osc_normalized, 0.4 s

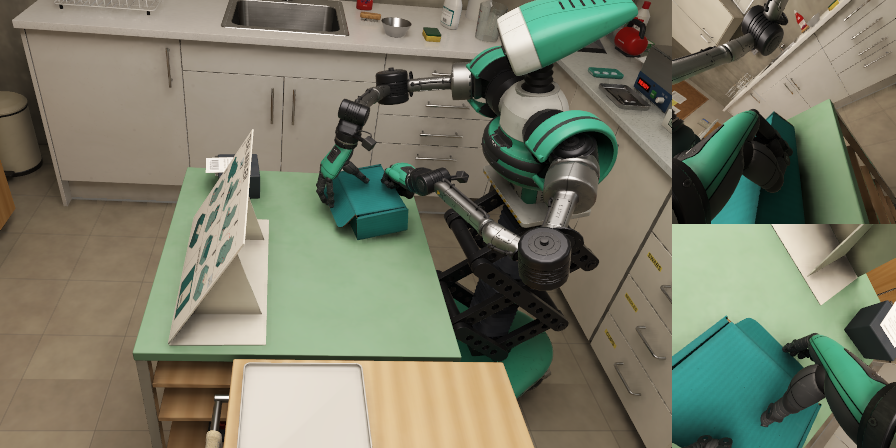R 508 -20 870, -45 -11 -89, 86 22 -46, 96, tips 15 -12 123, 23 101 126, 4 104 126, -13 107 122, -28 104 102. L 368 -20 863, 9 -35 -93, -18 92 -36, 0, tips 21 -44 81, 18 -47 124, 6 -43 74, -10 -40 66, -22 -39 60. Base. Camera 815 1175 1683, -19 -78 -60, -98 17 9

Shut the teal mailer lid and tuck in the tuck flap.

[0.052, 0.004, -0.042, 0.005, -0.008, -0.028, -1.00, 0.000, 0.000, 0.000, -0.011, 0.023, -0.009, 0.000, 0.000, 0.000, 0.000, 0.000, 0.000, 0.000, 0.000, 0.000, 0.000, 0.000, 0.000, 0.000, 0.000, 0.000, 1.00, 0.000, 0.000, 0.000, 0.000, 0.000, 0.000, 0.000, 0.000, 0.000, 0.000, 0.000, 0.000, 0.000, 0.000, 0.000, 0.000, 0.000, 0.000]
